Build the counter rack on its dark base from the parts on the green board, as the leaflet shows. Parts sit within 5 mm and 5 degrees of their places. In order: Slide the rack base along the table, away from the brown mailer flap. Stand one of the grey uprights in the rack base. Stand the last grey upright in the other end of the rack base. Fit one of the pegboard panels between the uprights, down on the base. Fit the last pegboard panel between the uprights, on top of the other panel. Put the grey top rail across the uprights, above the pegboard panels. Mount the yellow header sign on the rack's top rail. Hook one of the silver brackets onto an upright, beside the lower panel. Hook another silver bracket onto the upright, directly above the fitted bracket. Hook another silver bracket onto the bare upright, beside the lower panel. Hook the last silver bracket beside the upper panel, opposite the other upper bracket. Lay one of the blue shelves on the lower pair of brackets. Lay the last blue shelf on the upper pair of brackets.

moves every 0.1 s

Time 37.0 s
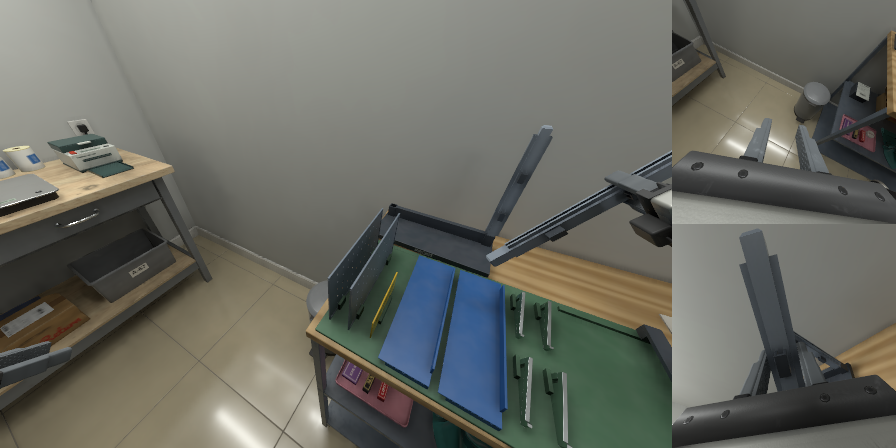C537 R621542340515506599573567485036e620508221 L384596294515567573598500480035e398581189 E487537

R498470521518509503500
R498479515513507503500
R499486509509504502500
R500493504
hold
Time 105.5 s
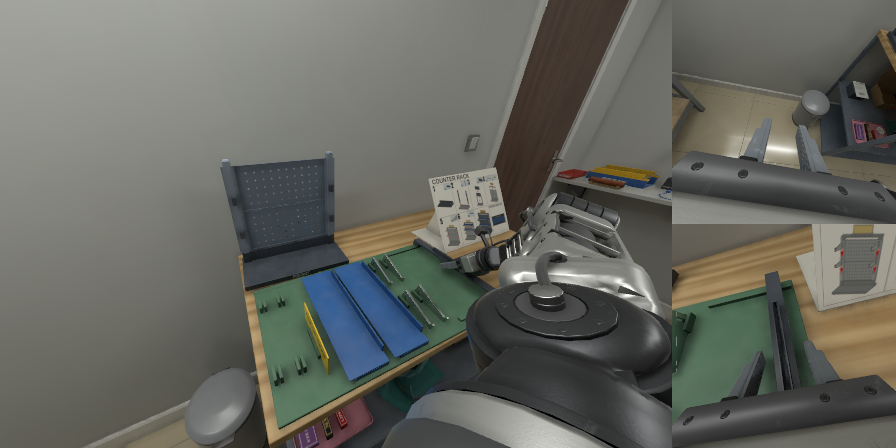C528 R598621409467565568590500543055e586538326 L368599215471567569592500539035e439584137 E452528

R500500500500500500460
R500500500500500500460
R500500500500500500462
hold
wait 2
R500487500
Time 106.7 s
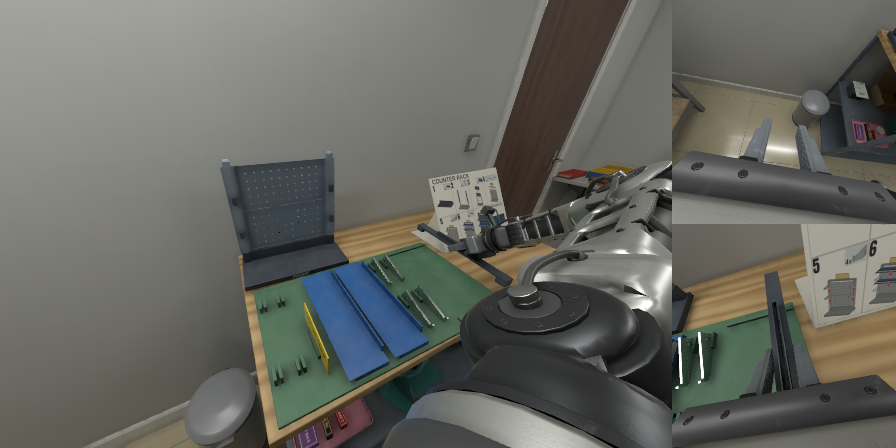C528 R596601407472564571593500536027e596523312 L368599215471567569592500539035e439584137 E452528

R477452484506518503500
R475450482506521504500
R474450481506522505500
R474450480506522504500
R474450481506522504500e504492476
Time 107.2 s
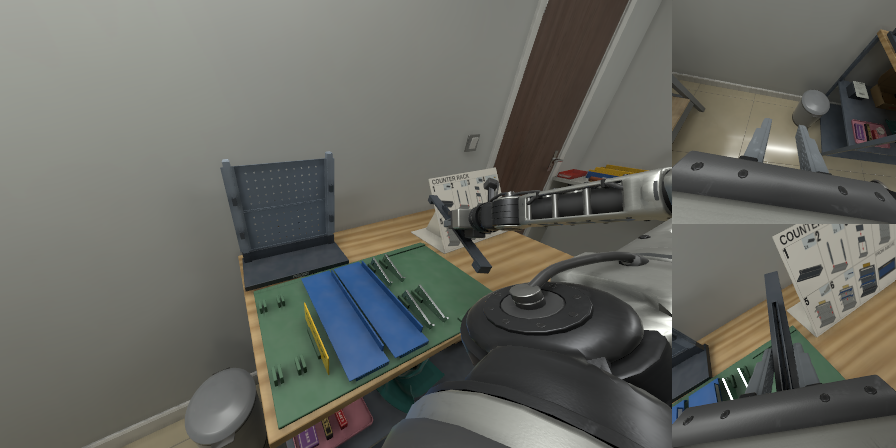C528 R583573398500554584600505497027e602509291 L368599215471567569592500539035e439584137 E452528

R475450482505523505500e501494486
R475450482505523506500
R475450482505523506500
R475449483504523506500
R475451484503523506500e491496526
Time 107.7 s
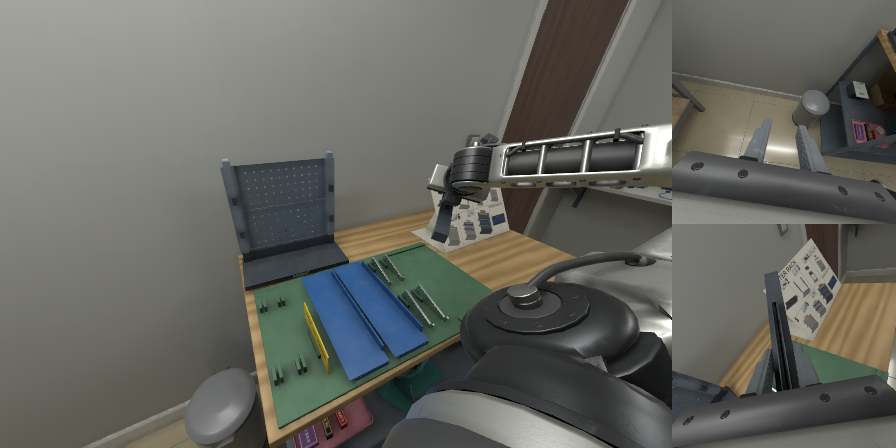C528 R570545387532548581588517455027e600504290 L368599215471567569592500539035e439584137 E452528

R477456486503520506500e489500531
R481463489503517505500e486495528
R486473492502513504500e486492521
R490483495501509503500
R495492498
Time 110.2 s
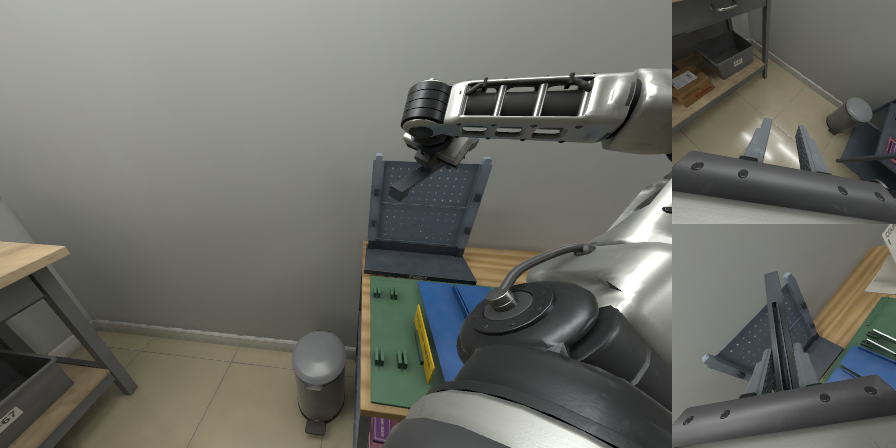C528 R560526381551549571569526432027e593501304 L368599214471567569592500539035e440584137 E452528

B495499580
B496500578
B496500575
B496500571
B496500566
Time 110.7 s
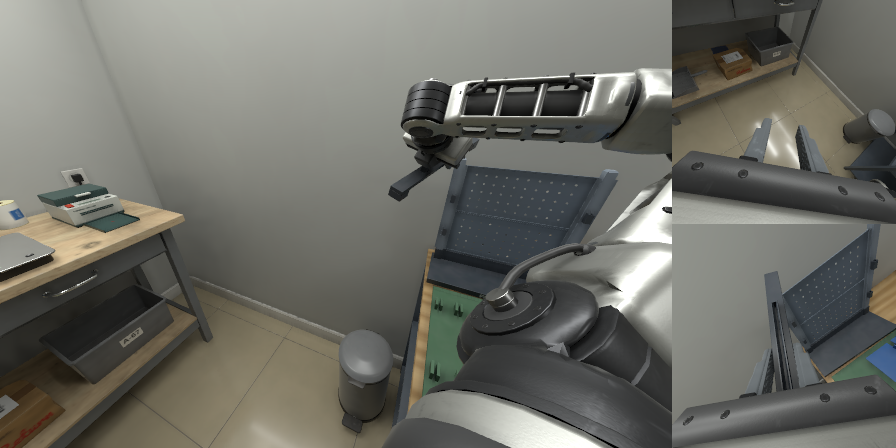C528 R560526381551549571569526432027e595501302 L368599214471567569592500539035e437584138 E452528

B496500560
B496500554
B497500547
L500500501 B498500539
B498499530
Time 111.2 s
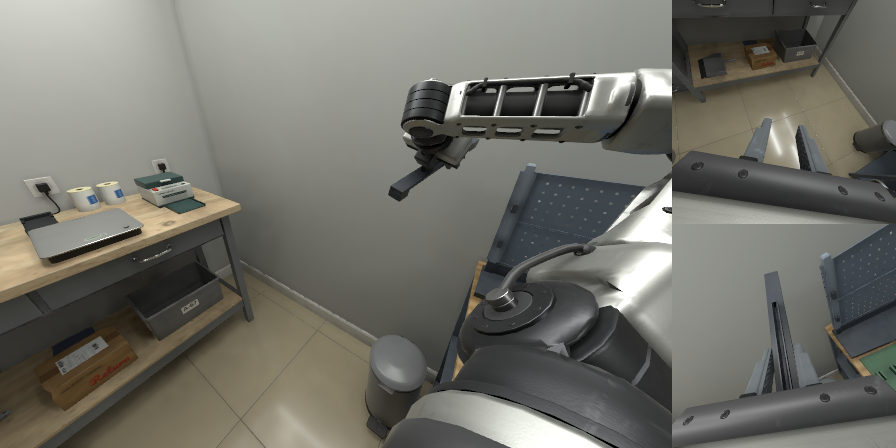C528 R560526381551549571569526432027e594501303 L368599215471567569592500539035e439584137 E452528

R501500500 B499500521
B499500512
R501499499 L500500501 B500500504
B504500494
B511500485
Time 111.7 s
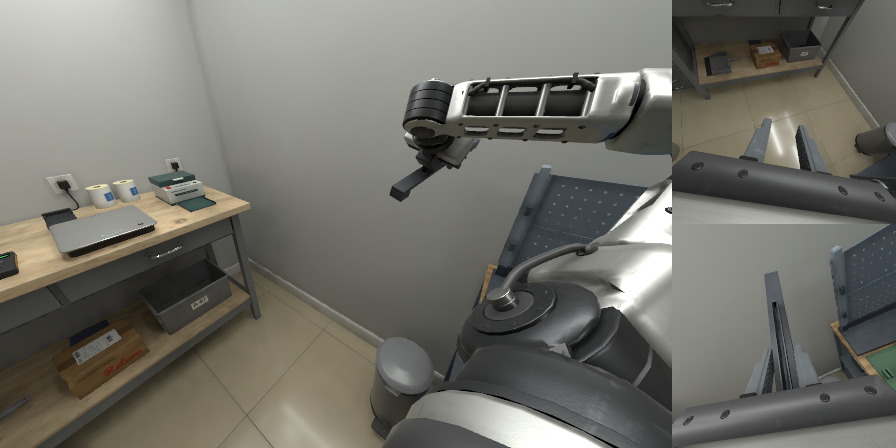C528 R560526381551549571569526433027e593501304 L368599215471567569592500539035e440585136 E452528

B517500476
R499500501 L499500501 B523499467
R501500500500501500500 B530499458
R501500500 L500500501 B535498450
B540498443
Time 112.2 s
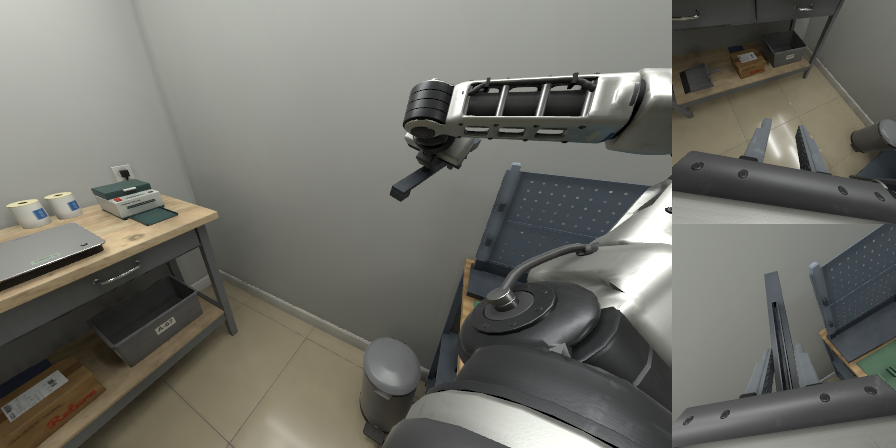C528 R561526381551549571569526432027e593501304 L368599215471567569592500539035e443584134 E452528

L499500501 B544497437
R501500500 B548497432
L500500501 B551497427
B553496423
B555496421
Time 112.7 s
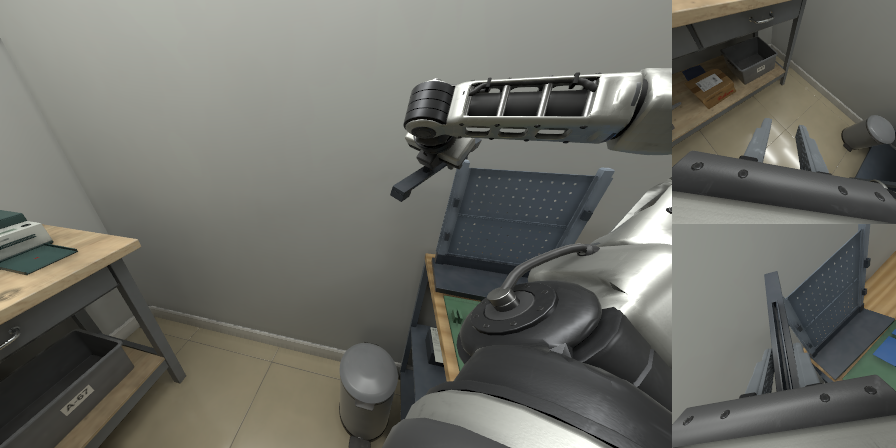C528 R561526381551549571569526432027e593501304 L368599216471567569592500539035e444584133 E452528

B556496420
B556496420
R500499499 L500500500 B555496421
B553496422
B551496425
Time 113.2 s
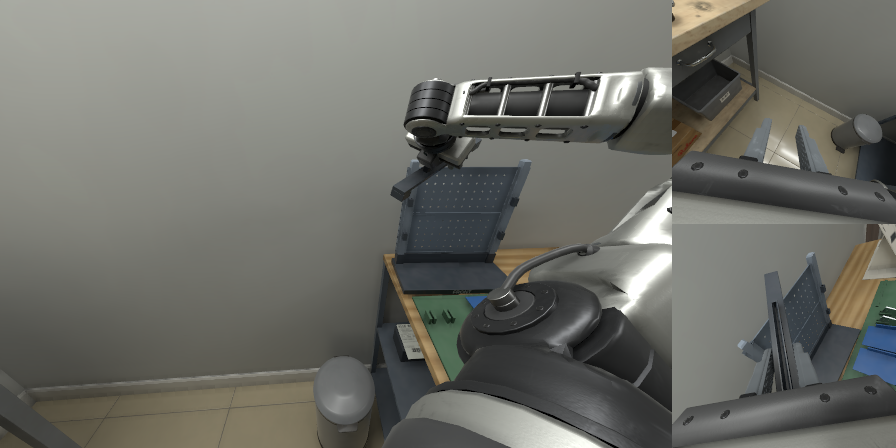C528 R561526381551549571569526432027e593501303 L368599216471567569592500539035e444584133 E452528

B549496430
B546497435
B541498441
R500499500 B536499448
B531499456
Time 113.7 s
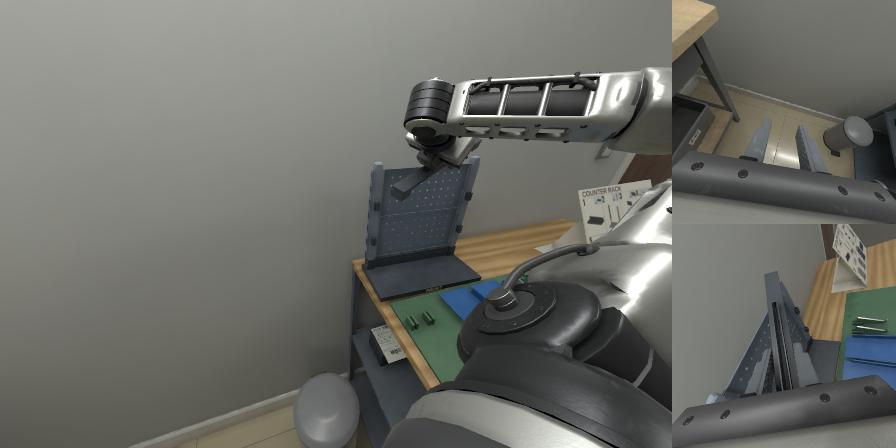C528 R561526381551549571568526432027e593501303 L368599216471567568592500539035e439584137 E452528

B525499464
L500500498 B519499472
R500499499 B513500481
R499499499 B507500491
B502500503
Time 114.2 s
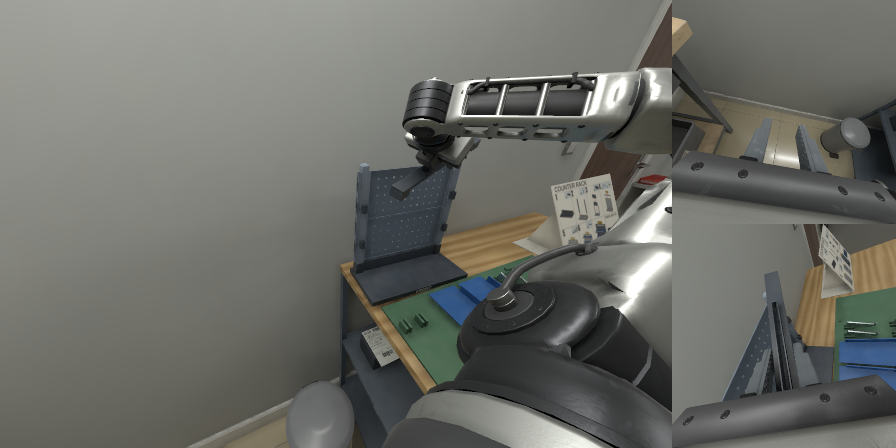C528 R561526381551549571568526432027e593501303 L368599215471567568592500539035e439584137 E452528

L501499499 B500500516
B499500523
B500500519
hold
hold
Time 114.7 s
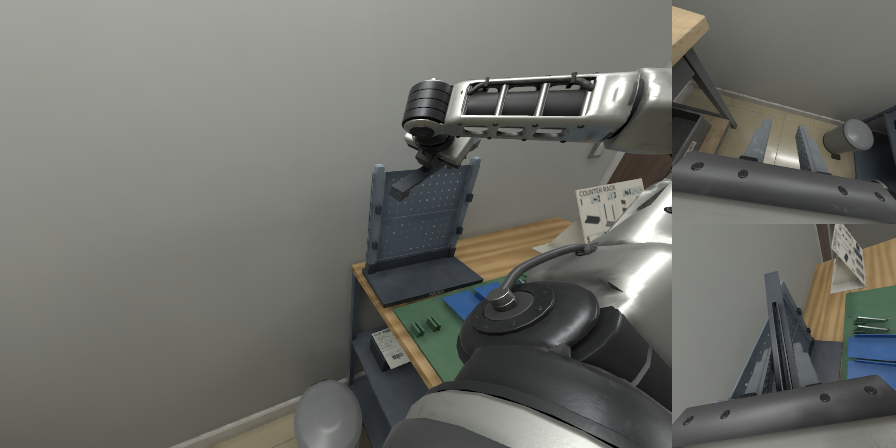C528 R560526381552549571568526432027e593501303 L368599215471567569592500539035e439584137 E452528

R500500500
hold
hold
R500492510500504502500
R502485521499509503500
R506484527495513502500
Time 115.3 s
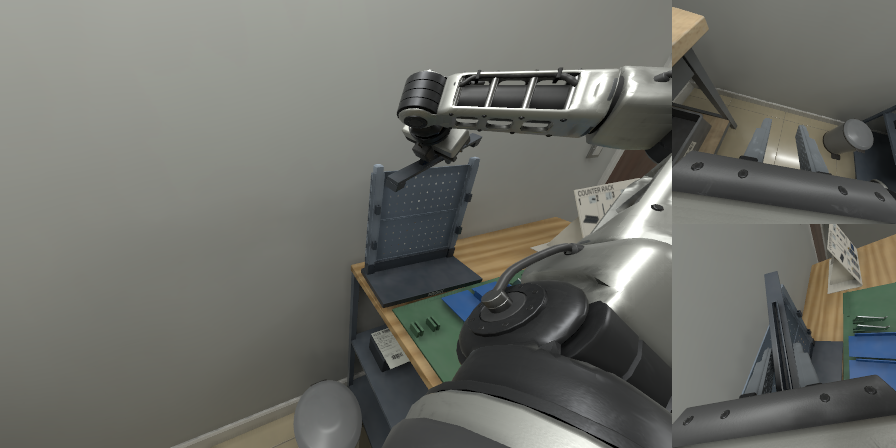C528 R561523386555551567563527427027e590501308 L368599215471567569592500539035e439584137 E452528

R510486529492515502500e474498532
R513489527489516502500e467490528
R516492525486517500500e460480522
R515493523486515499500
R511498521488512499500
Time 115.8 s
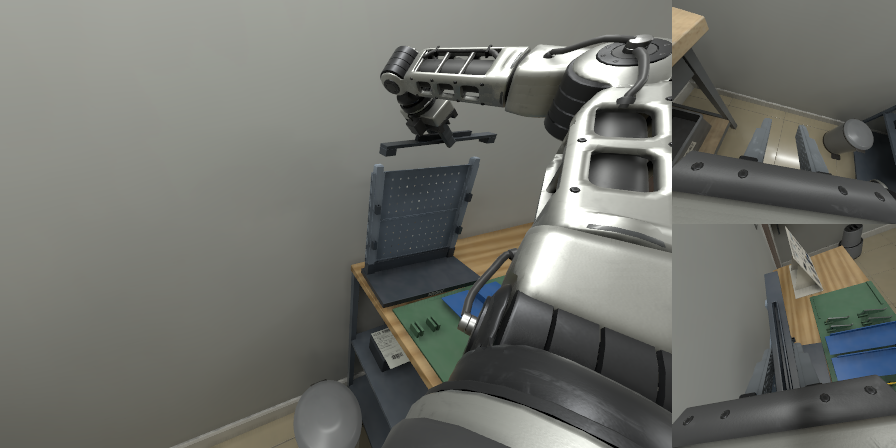C528 R568518400569564534537509408027e571495323 L368599215471567569592500539035e439584137 E452528

R506506520491508499500
R499515521
R495520521499501499500
R496517516500500500500
R497510510
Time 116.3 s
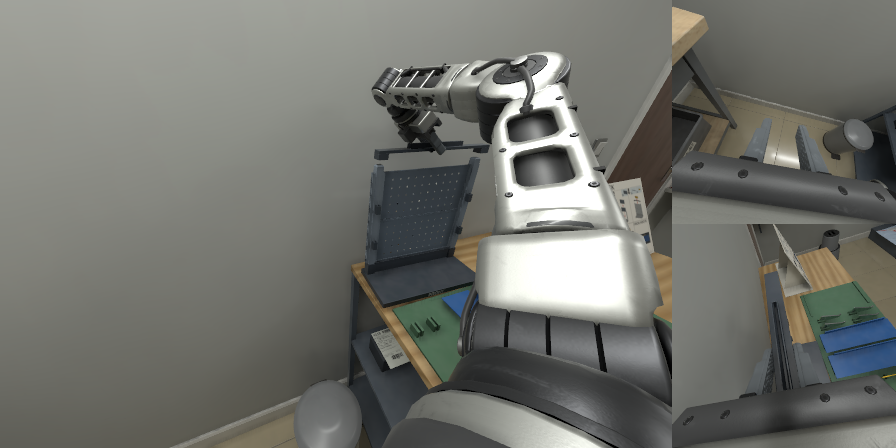C528 R568526410572565522530500404027e556498332 L368599215471567569592500539035e439584137 E452528

R499504504
hold
hold
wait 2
R499500500
R499501501
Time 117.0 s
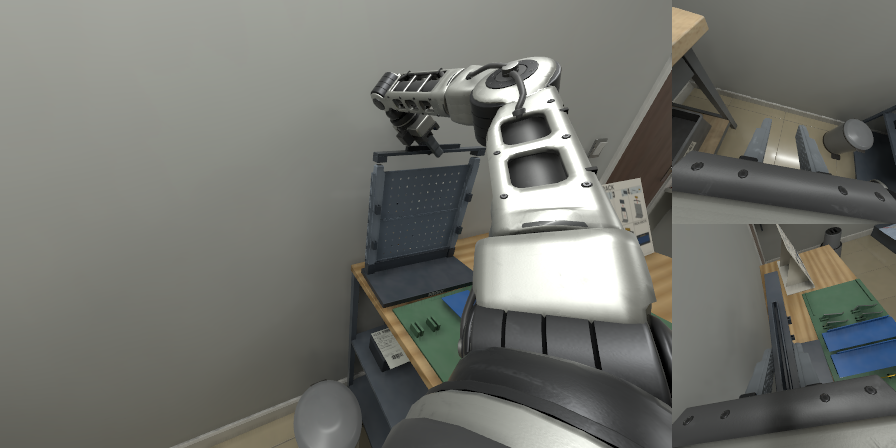C528 R568528412572566523530500405027e556498333 L368599215471567569592500539035e439584137 E452528

R499503502500500499500
R500504501
R500504500
R500505500
R500505500
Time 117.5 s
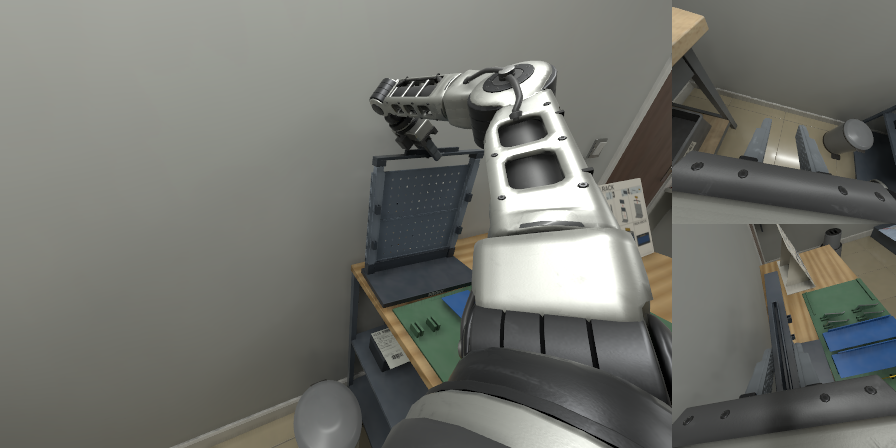C528 R568530412572565523530500405027e555499333 L368599215471567569592500539035e439584137 E452528

R500505500
R499504500
R499504500
R499504500
R500504500
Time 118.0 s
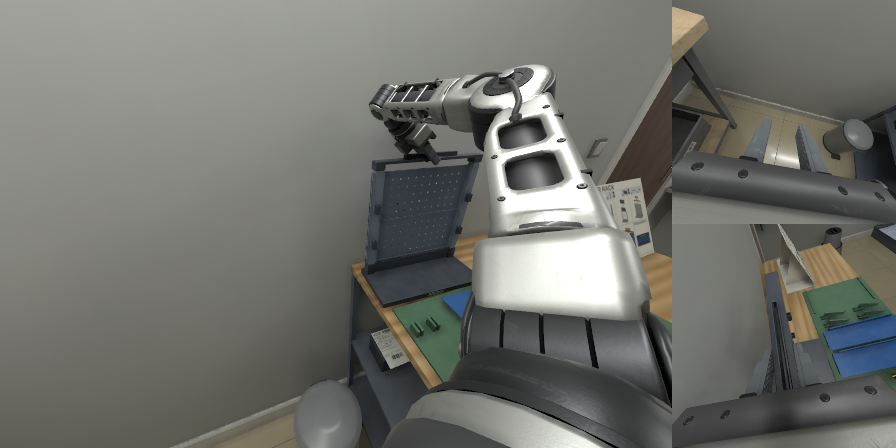C528 R567533412572565523530500405027e556500333 L368599215471567569592500539035e439584137 E452528

R500503500
hold
hold
hold
R500500500
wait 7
R500500500500500500522
hold
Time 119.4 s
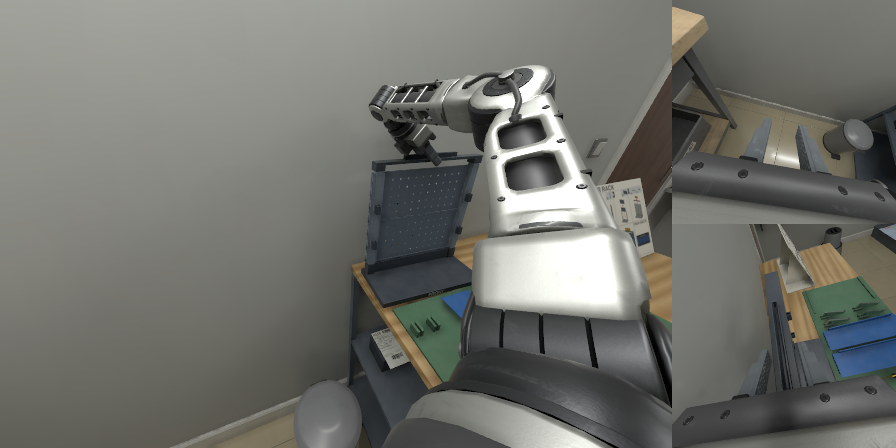C528 R567533412572565523530500405038e556500334 L368599215471567569592500539035e439584137 E452528

hold
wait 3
R500498500
R500488500
R500475499
R499467498
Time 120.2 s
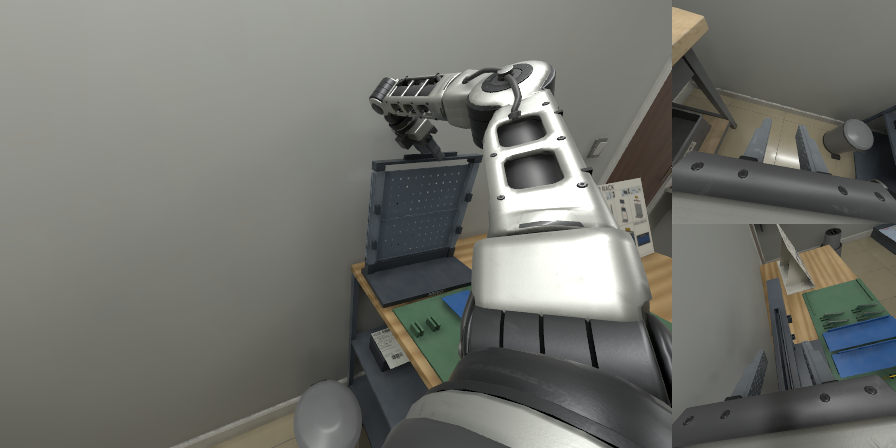C528 R567528412572565523530500405049e555498333 L368599215471567569592500539035e439584137 E452528

R500466497501500500500
R505477492502502500500
R512492484504503500500
R520504475507504500500
R525512467509505501500
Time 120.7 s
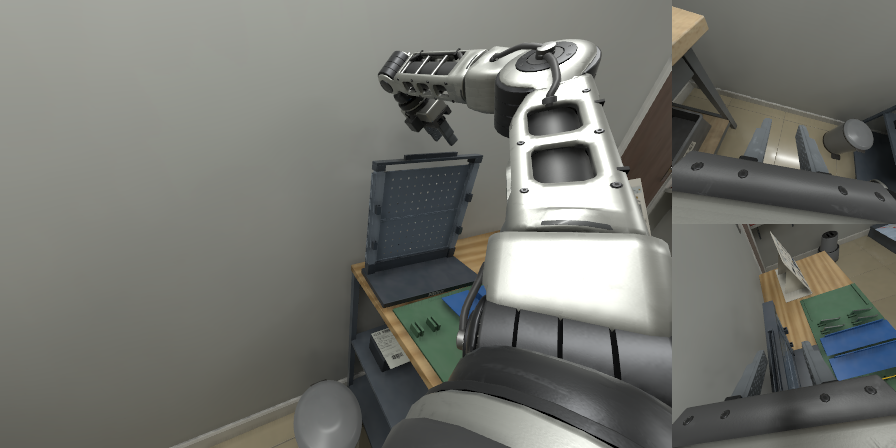C528 R571518407573564524527505404049e563495328 L368599215471567569592500539035e439584137 E452528

R526516463509506501500e548505472
R526518463509507501500e537495467
R526520461509509501500e528487462
R526529458510513504500e520485463
R524539456510517506500e519493468
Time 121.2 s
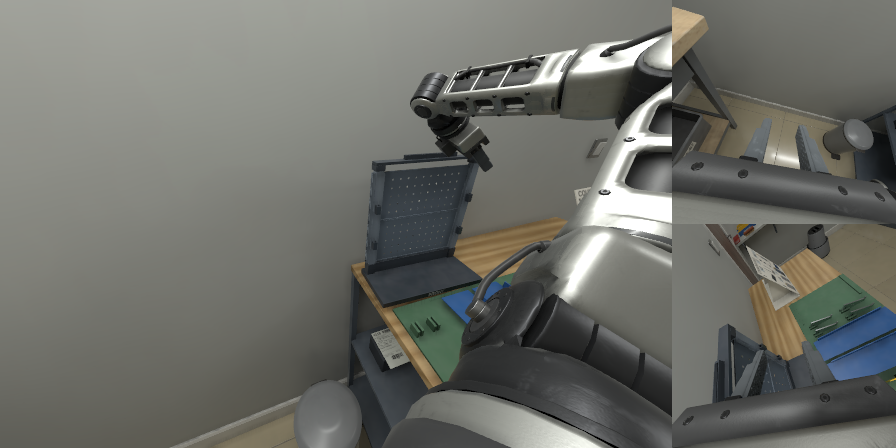C528 R585528387575561526514523404049e583493309 L368599215471567569592500539035e439584137 E452528

R519547458509521508500
R513552460508525510500
R507554462505527510500
R502554462501529510500
R497553461497529510500
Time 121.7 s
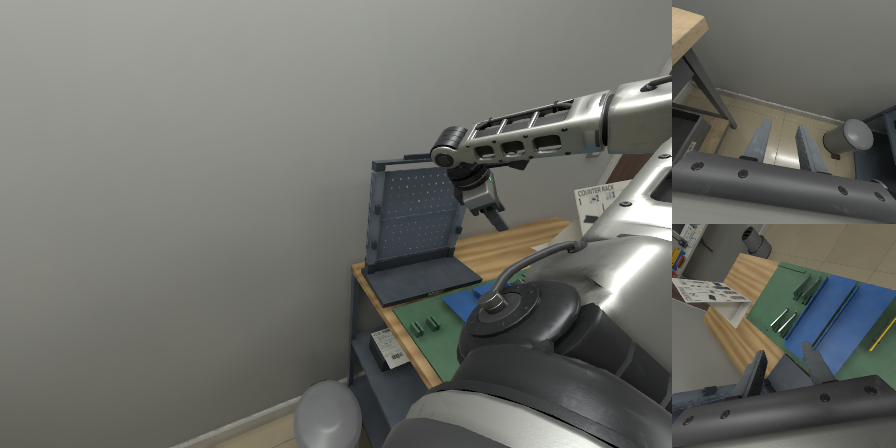C528 R593558362569572499463534414049e591498304 L368599215471567569592500539035e439584137 E452528

R494551461494529510500
R493549458492529508500
R492548455489528507500
R490546453487526506500
R490543453485524504500
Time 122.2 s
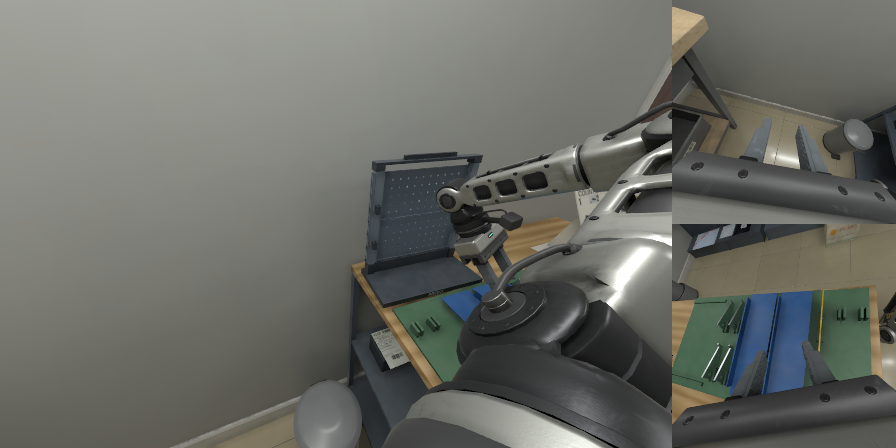C528 R589583341549577459423516438049e593506309 L368599215471567569592500539035e439584137 E452528

R490537457486520503500
R492531464488517503500
R494522474492513502500
R496514484495508502500
R498506493
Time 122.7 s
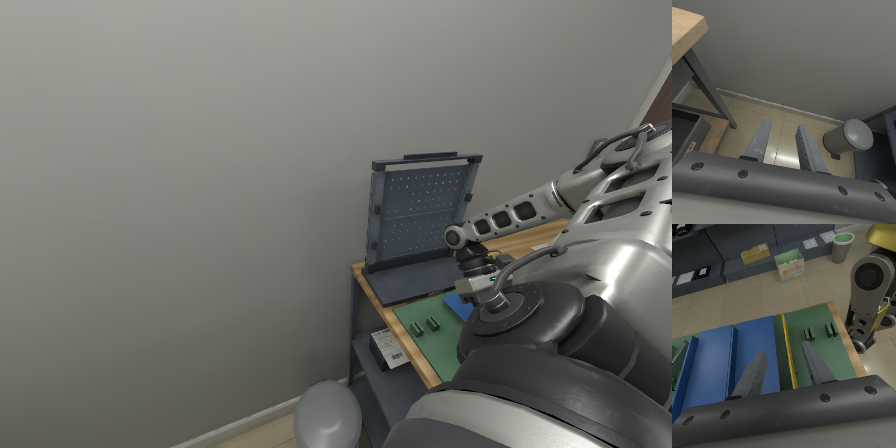C528 R585600321526566430406501466049e592513314 L368599215471567569592500539035e439584137 E452528

R500501498499501500500
hold
R500500501
hold
hold
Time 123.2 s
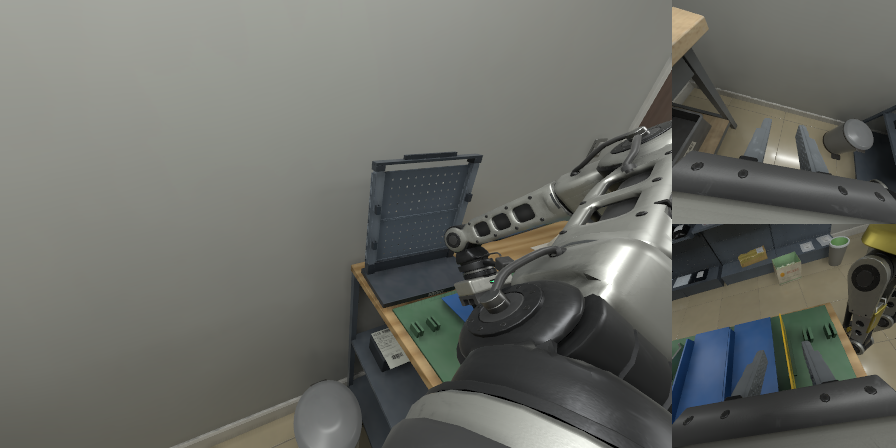C528 R585601321525565429406500467049e592513314 L368599215471567569592500539035e439584137 E452528

hold
R502509497500500501481
R503518493
R504522491
R504522491
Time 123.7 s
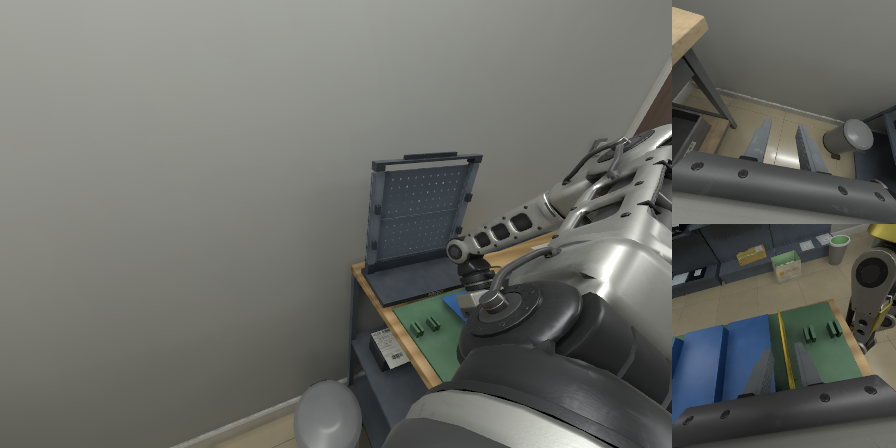C528 R586608318525566429406499467030e591515316 L368599215471567569592500539035e439584137 E452528

R504521491
R503520490
R503515492
R502511495
hold
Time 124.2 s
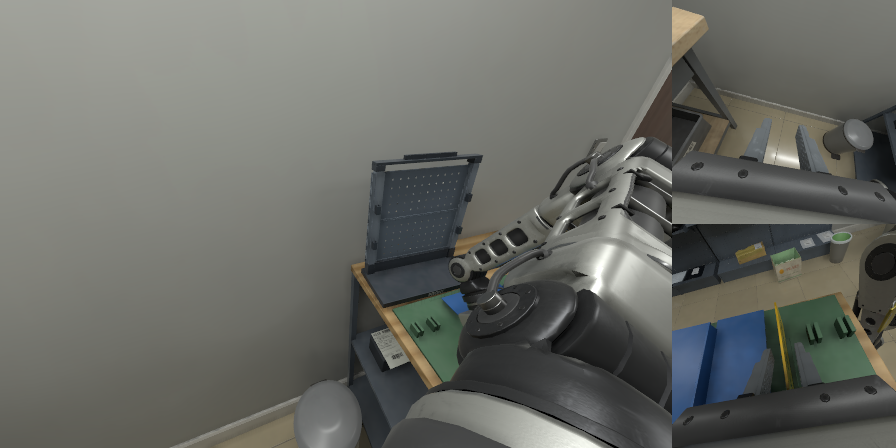C528 R588617314525566429406499467030e590519318 L368599215471567569592500539035e439584137 E452528

R500502499
hold
hold
R500499500500500500470
hold
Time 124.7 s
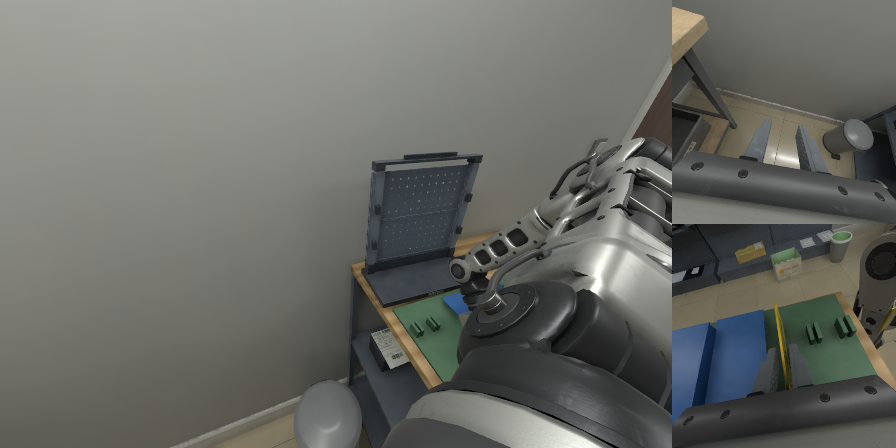C528 R588617314525566429406499467016e590519318 L368599215471567569592500539035e439584137 E452528

hold
hold
hold
hold
R500487500
R500472500
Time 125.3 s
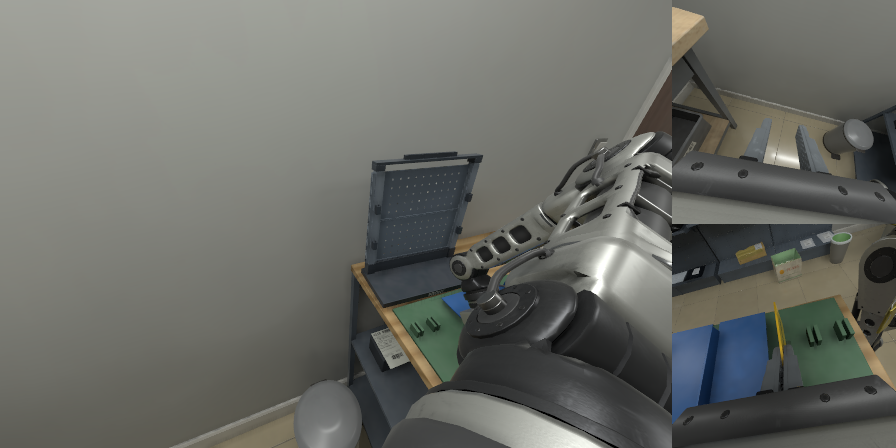C528 R588613314525566429406500467002e591517317 L368599215471567569592500539035e439584137 E452528

R500463501501499500500
R500460505501497500500
R502464516501493500500
R504469529503487500500
R506470542505481501500
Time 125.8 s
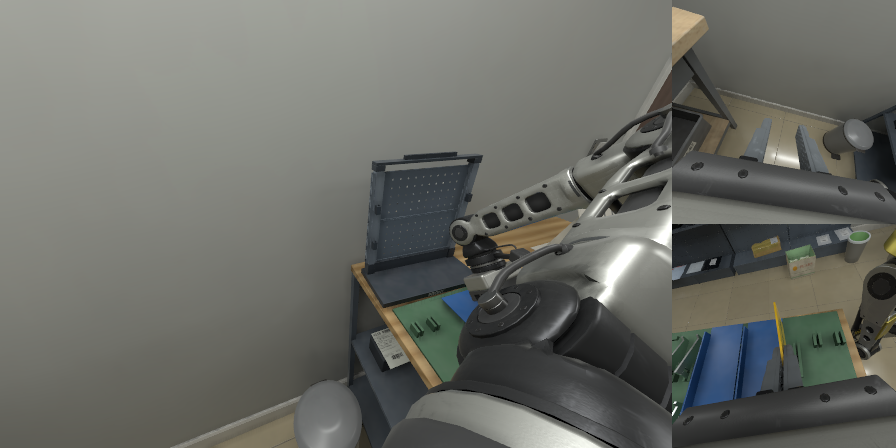C528 R589593323535569437412501453002e592507310 L368599215471567569592500539035e439584137 E452528

R506468550506477501500e500499499
R504466552506474501500
R501465552506472501500
R499465550506471501500e493489502
R496466548506470502500e492486501
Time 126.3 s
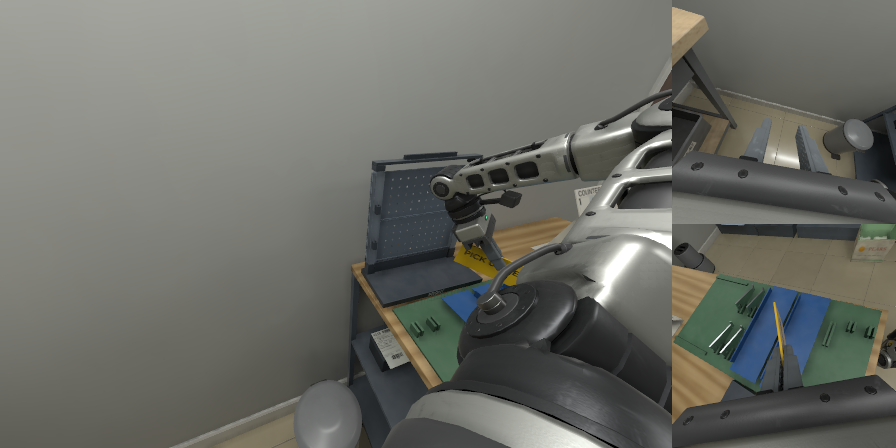C528 R590574351557576469446506416002e590504310 L368599215471567569592500539035e439584137 E452528

R493464547505470501500
R491462547505471500500
R488460547504472499500
R485458546504473498500
R483457544503475497500
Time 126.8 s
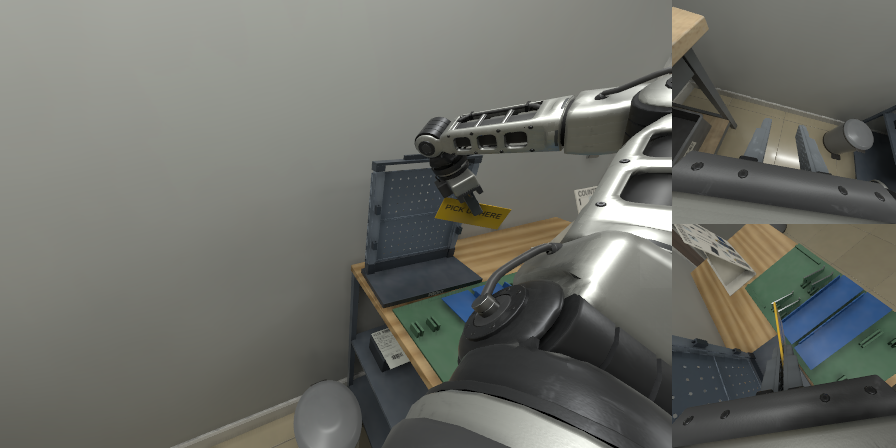C528 R584555374564577504491513401002e587501312 L368599215471567569592500539035e439584137 E452528

R483456542502477496500e487493510
R483454538500481495500e481489512
R484450534499485494500e476485513
R486448529497489494500e469481513
R487447526496493493500e461478513
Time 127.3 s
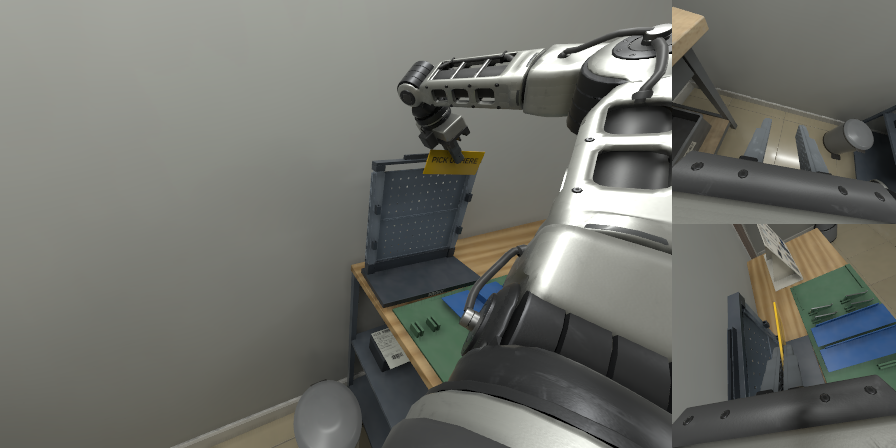C528 R574525395567571524526509404002e575494318 L368599215471567569592500539035e439584137 E452528

R488451522496495493500
R489458519496497494500
R492471517497498496500
R493485517498498497500
R494503520499499498500
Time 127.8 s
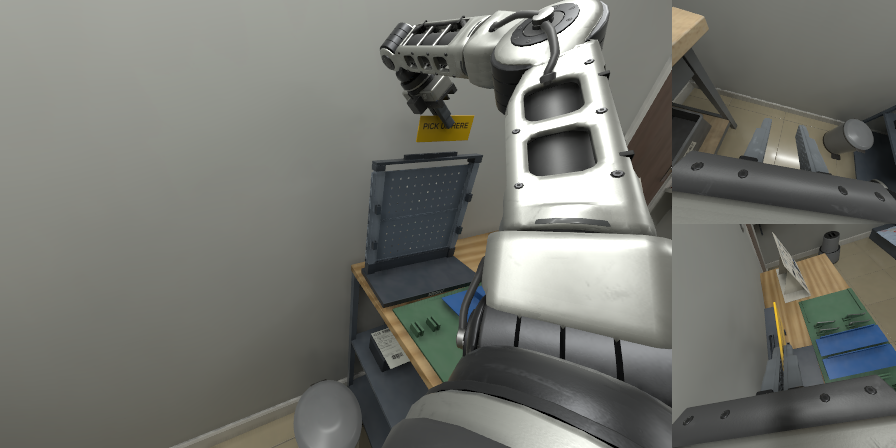C528 R569509405571566524531501405002e555488326 L368598215471567569592500539035e439584137 E452528

R493516521
R495518518
R497513512
R498506506
hold
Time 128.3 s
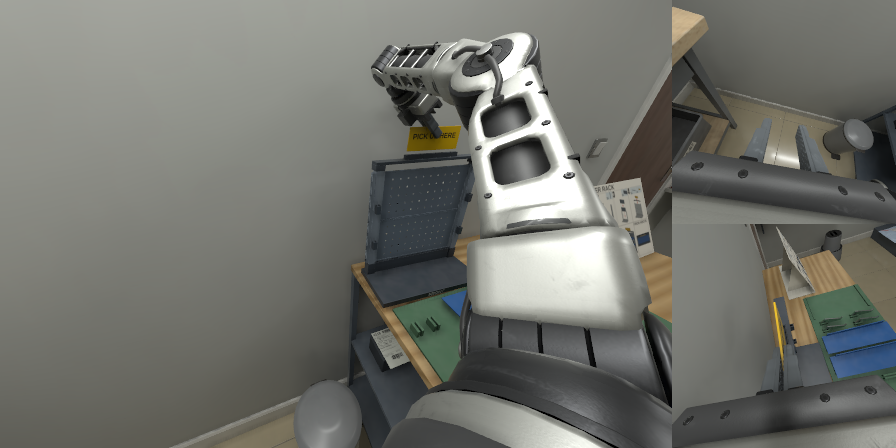C528 R567516412572566523530501405002e548493332 L368598215471567569592500539035e439584137 E452528

hold
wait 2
R501501500
R501502500
R501503500499500499500
R500504500
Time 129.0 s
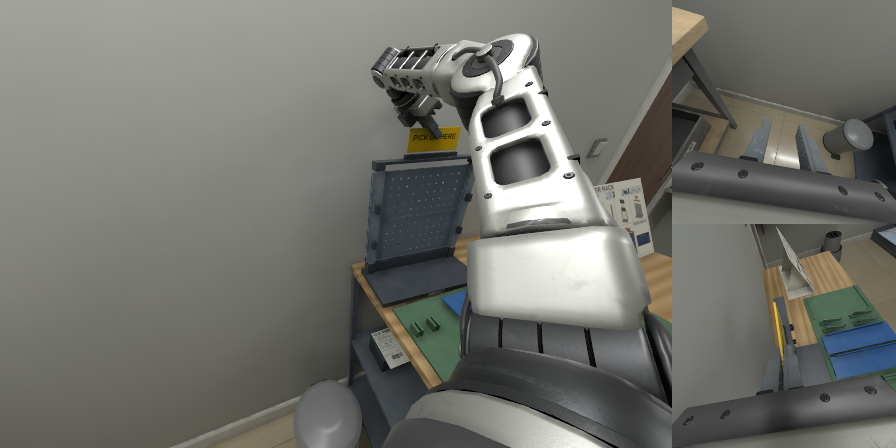C528 R567517412572565523531500405002e548494332 L368598215471567569592500539035e439584137 E452528

R500505500
R500505501
R500505501
R499505501
R499504501
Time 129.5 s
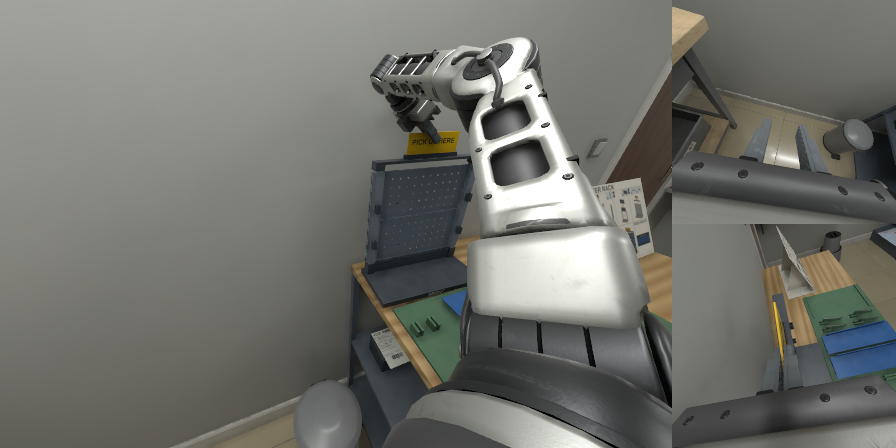C528 R567519413572565523530500405002e549494332 L368598215471567569592500539035e439584137 E452528

R500504501
R500504500
R500503500
R500502500
hold
R500501499
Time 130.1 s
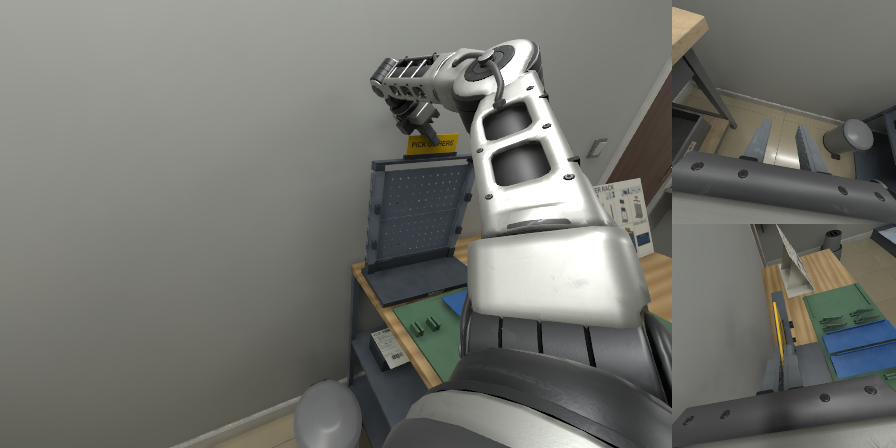C528 R567521413572566523531500405002e549495332 L368599215471567569592500539035e439584137 E452528

hold
hold
hold
R500501500500500500533 L502500511500497498495
L504500523499494496500
L505501535497489495500
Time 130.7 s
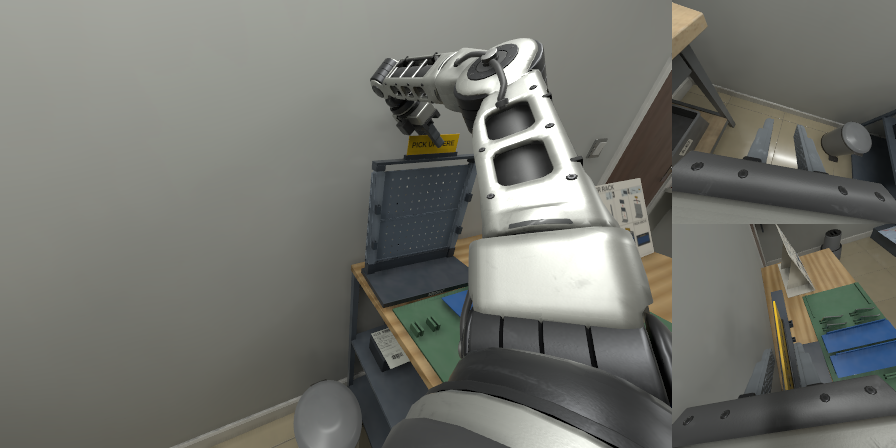C528 R567521412572566523530500405035e550494332 L369599220470568567590497543030e437585138 E452528

R500498500 L507503543496485493500e473506523
R500486500 L507504546496482492500e470512535
R499473500 L507504545495480493500e471515545
R498467499501501500500 L506503537495481494500
R498467498501502500500 L505503529496484496500
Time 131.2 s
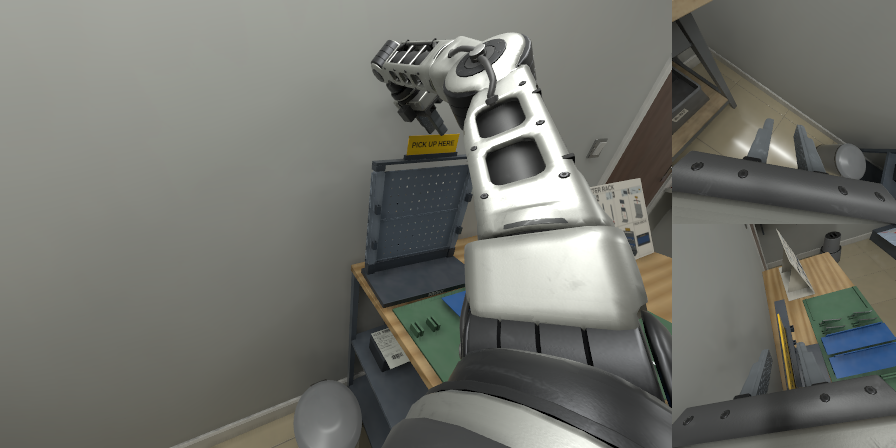C528 R567512412572566523530500405035e545493332 L372601243460577549571492570030e422590157 E452528

R498478494501504502500 L504503520497489497500
R497492489503507503500 L502501512498493498500
R496504482505512505500 L501500505
R495512476506516508500
R492519470508521511500 L501501500
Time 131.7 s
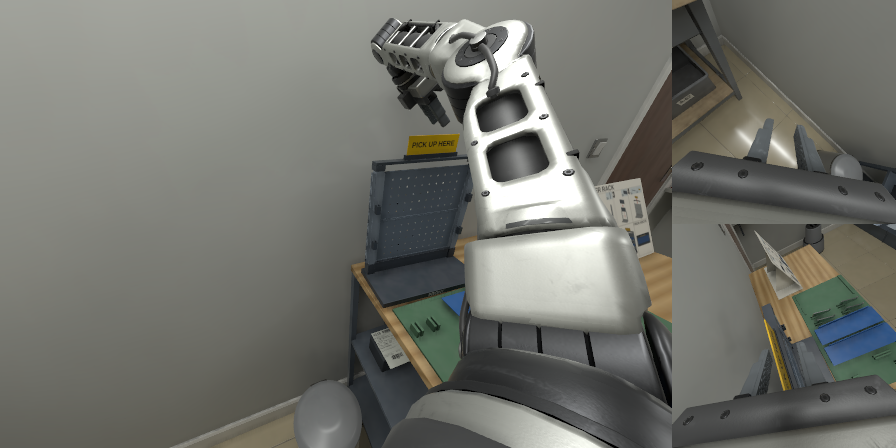C528 R565508406570569516516507402035e546491330 L373601249457580541561493579030e419593167 E452528

R490523465509525512500
R489524464509526513500
R489524465509526513500e524494485
R487525468509527513500e518491484
R486524471508527513500e515492486
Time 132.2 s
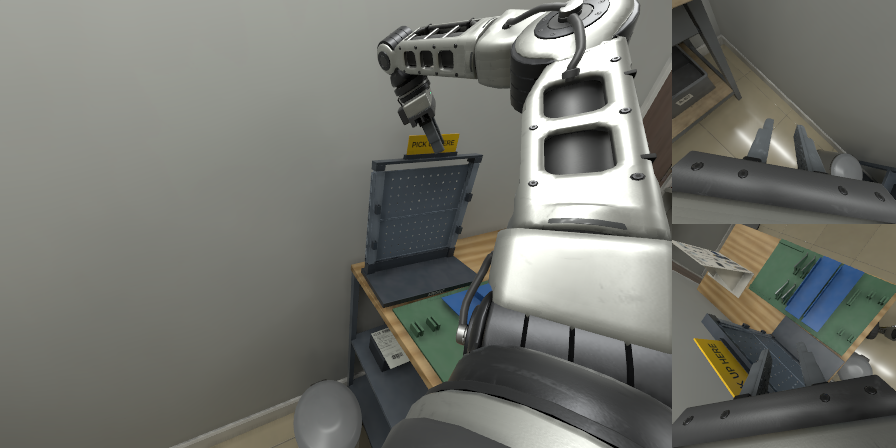C528 R559521386554584499462523410035e560487323 L373601249457580541562493578030e419593167 E452528

R484525476508527512500e515498490
R483526479507528512500e513499491
R482526483507528512500e511499492
R481526486506528512500e512502494
R479526490505528512500
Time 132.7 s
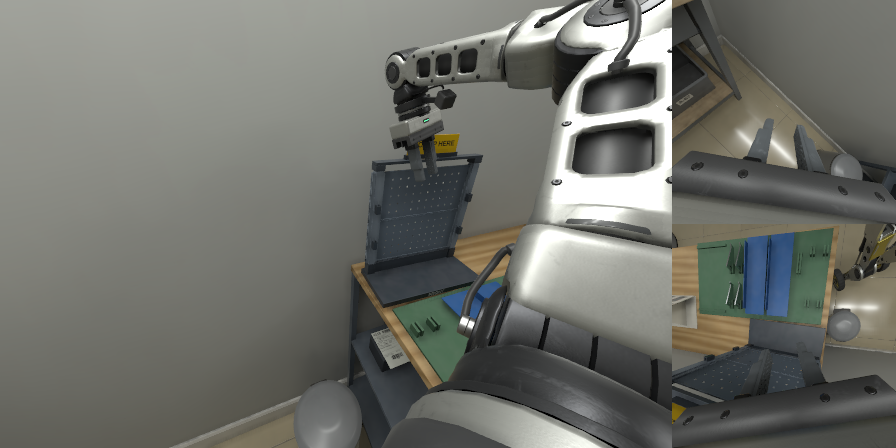C528 R549536375531595489419520445035e567487318 L373601249457580541562493578030e419593167 E452528

R479527493505528511500
R479527494504529511500
R478527493503529511500
R478526493502529511500
R478526493500529511500
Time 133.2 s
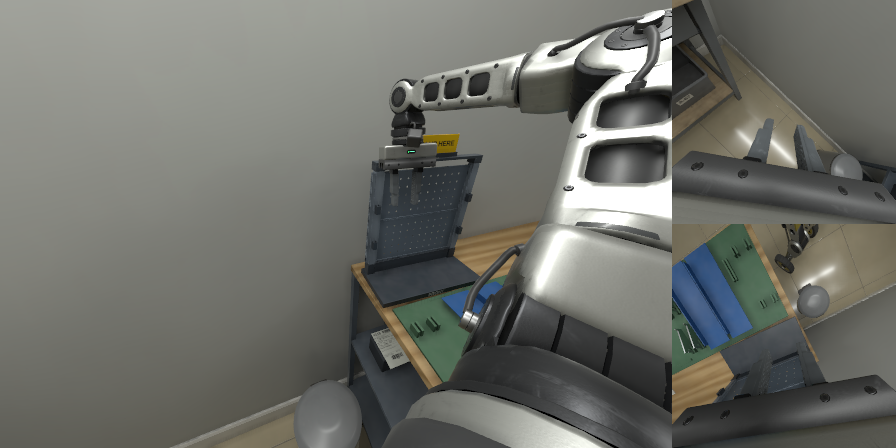C528 R537550371503599486400503496035e574492318 L373601249457580541562493578030e419593167 E452528

R478526493498528511500
R479527494497528510500
R479527494497528510500
R478526493496528511500
R478525493494528512500
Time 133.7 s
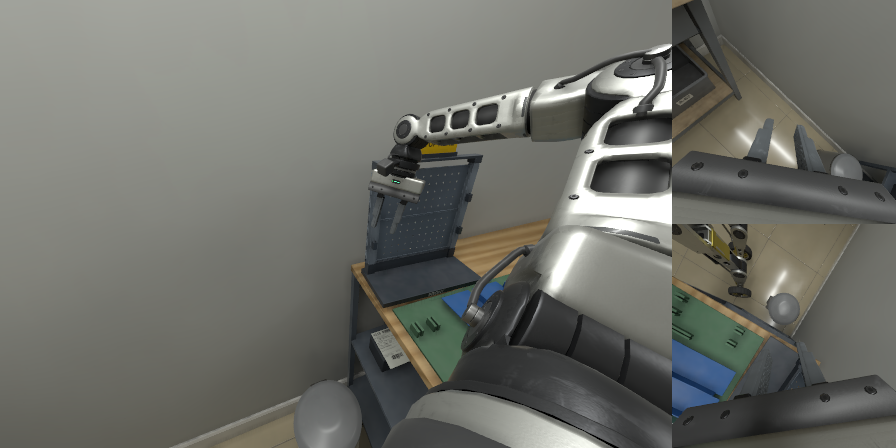C528 R525565367476596486414485548035e580498317 L373601249457580541562493578030e419593167 E452528

R479525494494528511500e506505498
R479526494494528511500e506505498
R479525494493527511500e510513499
R479525495492527512500e511517500 L500500500
R479525496492527512500e511518500
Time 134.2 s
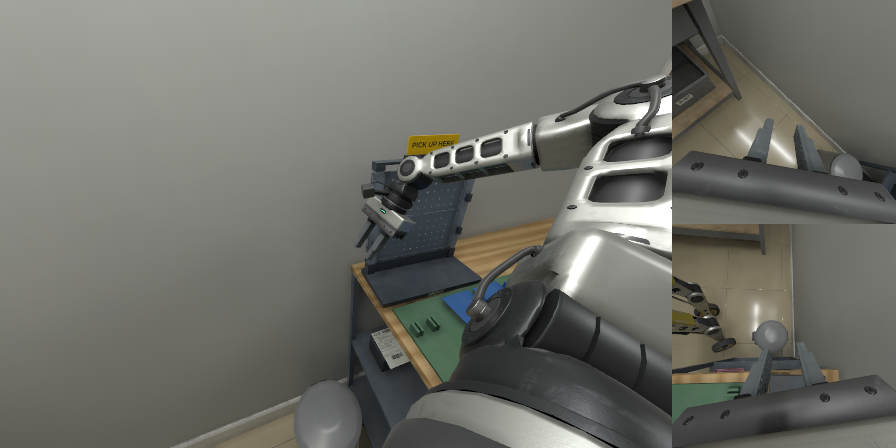C528 R514579364450586494454480586035e585504317 L373601249457580541562493578030e419593167 E452528

R479524495492526512500e507514501
R479524495492526512500e505514503
R479524496492527512500e504516504
R480523497492526512500e502516506
R483521497492523510500e500516507
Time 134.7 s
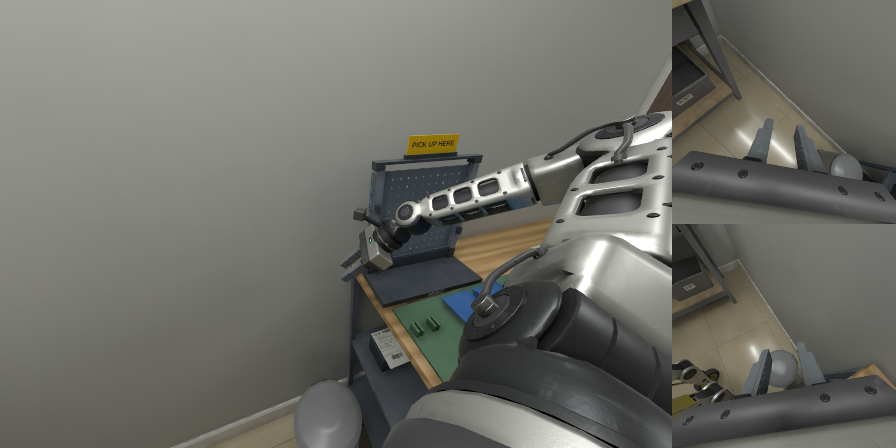C528 R503591362434574509501489599035e587513319 L373601249457580541562493578030e419593167 E452528

R486518498494519509500
R490512499496514507500
R494508499497509504500
hold
R499501500
